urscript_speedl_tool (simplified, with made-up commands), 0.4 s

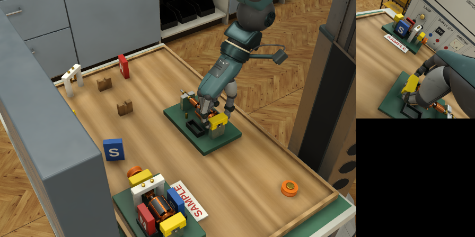R 79 587 620, 6 99 -10, -84 0 -55, 23, tips 16 21 124, 15 72 125, 6 45 64. Base. Camera 665, -1 69 73, 100 1 0

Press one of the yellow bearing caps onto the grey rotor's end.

speedl(in_tool([-0.003, 0.001, 0.030, 0.00, 0.00, 0.00]), a=5)
rq_move(237)
set_thumb([0.001, 0.011, -0.009])
set_index([0.002, -0.011, -0.011])
set_middle([0.000, 0.000, -0.003])
set_base([0.000, 0.000, 0.000])
